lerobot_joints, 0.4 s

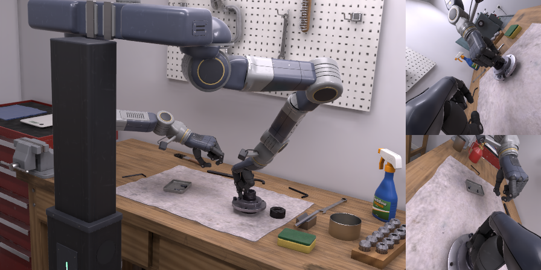R joints 40 82 -136 86 -41 16 107, 428 -119 62, 0 0 -100, 25 97 0, 0, tips 21 44 80, 18 45 124, 6 43 74, -10 40 66, -22 39 60. L joints 57 34 -90 81 91 -38 -87, 501 38 102, 40 -32 -86, -15 90 -40, 9, tips 18 -30 106, 18 -64 108, 6 -44 74, -10 -40 66, -21 -39 60. Torso joints 788. Base. Camera -932 -956 677, 78 57 -26, 60 -80 4
{"right_j1.pos": 39.8, "right_j2.pos": 82.3, "right_j3.pos": -135.7, "right_j4.pos": 86.1, "right_j5.pos": -41.4, "right_j6.pos": 16.5, "right_j7.pos": 106.7, "right_grip.pos": 0, "right_thumb_x.pos": 21.4, "right_thumb_y.pos": 43.7, "right_thumb_z.pos": 80.4, "right_index_x.pos": 17.6, "right_index_y.pos": 45.3, "right_index_z.pos": 123.6, "right_middle_x.pos": 5.8, "right_middle_y.pos": 43.3, "right_middle_z.pos": 74.2, "right_ring_x.pos": -9.9, "right_ring_y.pos": 40.3, "right_ring_z.pos": 65.8, "right_little_x.pos": -22.3, "right_little_y.pos": 38.9, "right_little_z.pos": 59.7, "left_j1.pos": 56.8, "left_j2.pos": 34.4, "left_j3.pos": -90.1, "left_j4.pos": 81.1, "left_j5.pos": 90.6, "left_j6.pos": -38.1, "left_j7.pos": -87.0, "left_grip.pos": 9, "left_thumb_x.pos": 18.1, "left_thumb_y.pos": -30.1, "left_thumb_z.pos": 106.1, "left_index_x.pos": 17.8, "left_index_y.pos": -63.7, "left_index_z.pos": 107.6, "left_middle_x.pos": 6.2, "left_middle_y.pos": -43.8, "left_middle_z.pos": 74.4, "left_ring_x.pos": -9.9, "left_ring_y.pos": -39.9, "left_ring_z.pos": 65.9, "left_little_x.pos": -21.0, "left_little_y.pos": -38.9, "left_little_z.pos": 59.7, "t1.pos": 788.5, "forward.pos": 0.0, "left.pos": 0.0, "turn_left.pos": 0.0}

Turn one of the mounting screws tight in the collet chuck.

{"right_j1.pos": 34.6, "right_j2.pos": 86.0, "right_j3.pos": -146.5, "right_j4.pos": 95.9, "right_j5.pos": -16.2, "right_j6.pos": -13.7, "right_j7.pos": 109.6, "right_grip.pos": 0, "right_thumb_x.pos": 21.5, "right_thumb_y.pos": 43.9, "right_thumb_z.pos": 79.9, "right_index_x.pos": 15.6, "right_index_y.pos": 53.2, "right_index_z.pos": 125.6, "right_middle_x.pos": 5.8, "right_middle_y.pos": 43.3, "right_middle_z.pos": 74.1, "right_ring_x.pos": -9.8, "right_ring_y.pos": 39.9, "right_ring_z.pos": 66.3, "right_little_x.pos": -22.2, "right_little_y.pos": 38.6, "right_little_z.pos": 60.2, "left_j1.pos": 56.5, "left_j2.pos": 34.6, "left_j3.pos": -90.0, "left_j4.pos": 81.0, "left_j5.pos": 90.6, "left_j6.pos": -38.0, "left_j7.pos": -86.8, "left_grip.pos": 9, "left_thumb_x.pos": 18.2, "left_thumb_y.pos": -30.9, "left_thumb_z.pos": 106.1, "left_index_x.pos": 17.8, "left_index_y.pos": -63.5, "left_index_z.pos": 107.5, "left_middle_x.pos": 6.2, "left_middle_y.pos": -43.1, "left_middle_z.pos": 73.7, "left_ring_x.pos": -10.0, "left_ring_y.pos": -40.2, "left_ring_z.pos": 65.1, "left_little_x.pos": -20.7, "left_little_y.pos": -38.8, "left_little_z.pos": 59.8, "t1.pos": 788.4, "forward.pos": -0.1, "left.pos": 0.0, "turn_left.pos": 0.0}
